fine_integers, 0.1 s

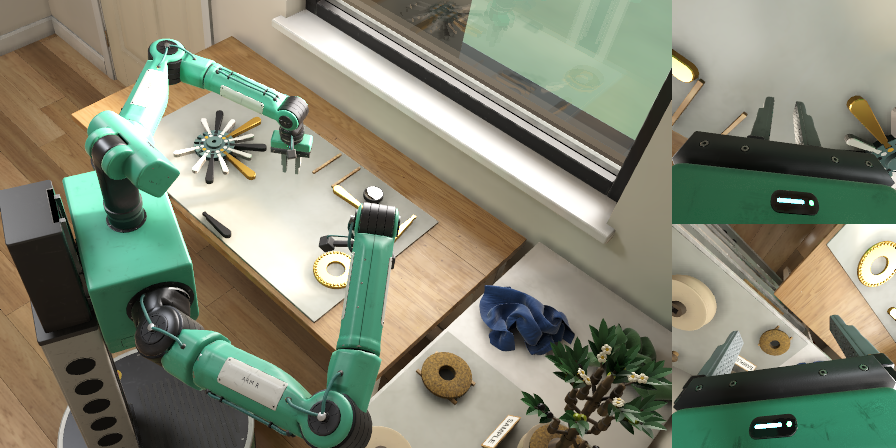R 478 -281 1111, 1 0 -100, 22 98 1, 110. L 546 348 851, 0 1 -100, -86 52 0, 25. Base. Camera 12 -1039 2317, 29 59 -75, 92 -38 6
47755,-28079,111068,3498,31135,80,11000,54572,34756,85143,-15413,27287,84,2517,0,0,0

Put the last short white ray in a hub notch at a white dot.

47781,-28107,111042,3498,31134,96,11000,57238,28358,85141,-15050,27477,-42,2517,0,-3,-4
